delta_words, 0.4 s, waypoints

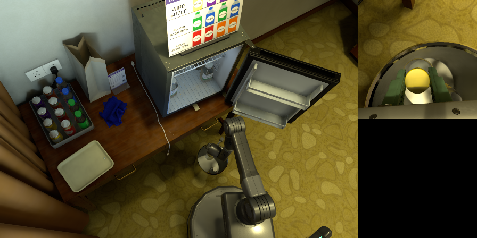R 433 2062 628, 20 93 31, 84 0 -54, 32. Base. Camera 2343, 8 92 38, 100 -9 0

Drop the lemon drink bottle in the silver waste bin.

R right 1 down 68 tipaway 0 close 5 B500500500
